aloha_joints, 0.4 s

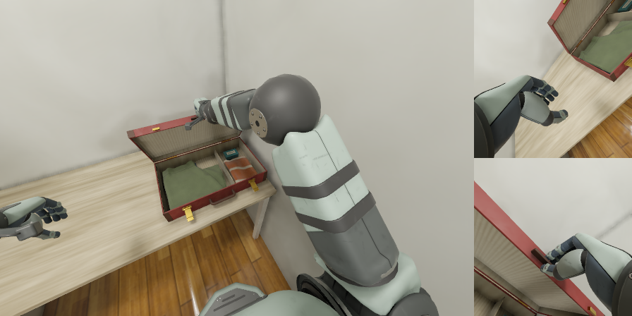R joints 137 -11 6 79 4 10 8, 720 -79 389, 51 7 -86, 85 8 51, 4, tips 12 26 105, 18 41 105, 3 43 104, -11 43 102. L joints 170 66 44 134 78 -6 -24, 398 308 370, 0 0 -100, -100 -9 0, 30, tips 13 -18 104, 18 -61 105, 3 -61 105, -11 -61 103. Torso joints 777. Base. Head -20 46. Camera 127 -27 732, 65 -24 -72, -34 -94 0
[2.966, 1.157, 0.776, 2.340, 1.364, -0.111, -0.423, 0.38, 0.013, -0.018, 0.104, 0.018, -0.061, 0.105, 0.003, -0.061, 0.105, -0.011, -0.061, 0.103, 2.398, -0.198, 0.099, 1.375, 0.062, 0.176, 0.141, 0.05, 0.012, 0.026, 0.105, 0.018, 0.041, 0.105, 0.003, 0.043, 0.104, -0.011, 0.043, 0.102, 0.777, 0.000, 0.000, 0.000, -0.349, 0.799]

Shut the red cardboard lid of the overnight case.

[2.965, 1.156, 0.776, 2.338, 1.364, -0.111, -0.425, 0.38, 0.013, -0.018, 0.104, 0.017, -0.062, 0.105, 0.003, -0.061, 0.105, -0.011, -0.061, 0.103, 2.395, -0.193, 0.096, 1.371, 0.050, 0.175, 0.131, 0.01, 0.015, 0.042, 0.100, 0.017, 0.033, 0.102, 0.004, 0.042, 0.103, -0.010, 0.042, 0.102, 0.777, 0.000, 0.000, 0.000, -0.348, 0.799]
